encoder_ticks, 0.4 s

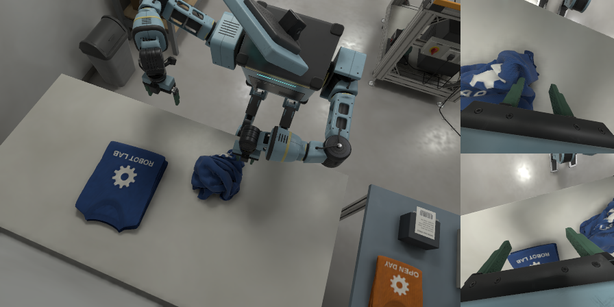R joints 19 118 23 114 119 -88 32, 406 -401 249, 0 0 -100, 0 100 0, 110. L joints 118 12 -91 96 -92 89 -90, 461 -13 70, -1 0 -100, -10 100 0, 50. Torso joints 365. Base. Camera 945 63 1159, -41 -12 -91, -37 93 4
2267,3390,2310,3344,3404,1048,2409,110,3394,2181,1014,3144,1006,3062,1028,50,365,0,0,2048

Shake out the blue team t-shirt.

2266,3390,2310,3344,3404,1048,2409,110,3376,2179,1000,3137,987,3046,1024,50,365,0,0,2048
